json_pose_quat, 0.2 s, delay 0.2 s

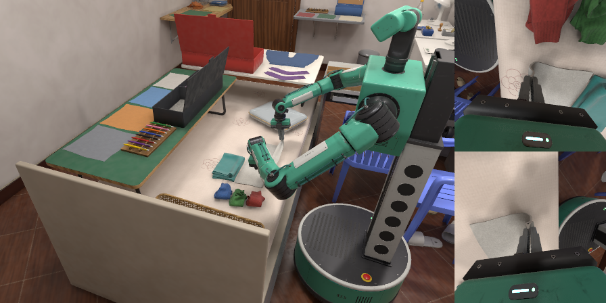R 525 -347 85, -19 5 -98, -98 -5 19, 4. L 513 44 83, -17 -15 -97, 98 5 -18, 5. Base. Camera 149 1324 1150, 33 -75 -57, -91 -41 0
{"right": {"position": [0.525, -0.347, 0.085], "rotation": [0.047, 0.719, -0.688, -0.088], "gripper": 0.004}, "left": {"position": [0.513, 0.044, 0.083], "rotation": [0.009, -0.681, -0.723, 0.114], "gripper": 0.005}, "base": [0.000, 0.000, 0.000]}

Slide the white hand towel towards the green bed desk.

{"right": {"position": [0.575, -0.344, 0.084], "rotation": [0.098, 0.716, -0.684, -0.102]}, "left": {"position": [0.560, 0.047, 0.082], "rotation": [0.039, -0.672, -0.724, 0.149]}}
